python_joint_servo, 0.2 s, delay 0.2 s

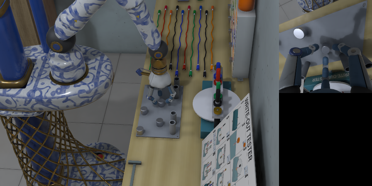R joints 7 35 4 125 -7 20 -37, 428 -24 39, 0 -1 -100, 76 64 0, 42, tips 0 -29 146, 25 15 146, -25 14 147. Torso joints 574. Base. Camera 544 -1331 1302, -11 72 -68, 99 8 -7
arm.servo_j([0.116, 0.619, 0.063, 2.176, -0.124, 0.352, -0.648])
arm.gripper.move(0.042)
arm.move_thumb(0.000, -0.029, 0.146)
arm.move_index(0.025, 0.015, 0.146)
arm.move_middle(-0.025, 0.014, 0.147)
torso.move(0.574)
base.move(0.000, 0.000, 0.000)

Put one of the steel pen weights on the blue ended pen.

arm.servo_j([0.112, 0.647, 0.058, 2.170, -0.127, 0.329, -0.645])
